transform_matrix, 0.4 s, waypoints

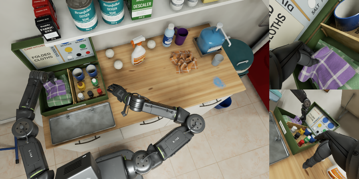R 464 -175 1073, 30 20 -93, 78 51 36, 81, tips 13 -11 103, 18 89 104, 4 89 105, -11 90 102, -23 88 86. L 705 181 963, -24 5 -97, -96 16 24, 0, tips 13 -31 105, 18 -43 106, 4 -43 106, -11 -38 103, -23 -40 92. Base. Camera 88 -173 2077, 35 -11 -93, -29 -96 1
right matrix: -0.545 0.783 0.300 0.464 0.839 0.508 0.197 -0.175 0.002 0.359 -0.933 1.073; gripper: 0.081; thumb: 0.013 -0.011 0.103; index: 0.018 0.089 0.104; middle: 0.004 0.089 0.105; ring: -0.011 0.090 0.102; little: -0.023 0.088 0.086
left matrix: -0.168 -0.957 -0.236 0.705 -0.986 0.161 0.047 0.181 -0.007 0.241 -0.970 0.963; gripper: 0.000; thumb: 0.013 -0.031 0.105; index: 0.018 -0.043 0.106; middle: 0.004 -0.043 0.106; ring: -0.011 -0.038 0.103; little: -0.023 -0.040 0.092
base: 0.000 0.000 0.000

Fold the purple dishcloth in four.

right little: -0.023 0.087 0.086
left matrix: -0.151 -0.968 -0.200 0.707 -0.988 0.146 0.039 0.181 -0.009 0.203 -0.979 0.975; thumb: 0.016 -0.058 0.092; index: 0.016 -0.028 0.099; middle: 0.004 -0.034 0.101; ring: -0.011 -0.038 0.102
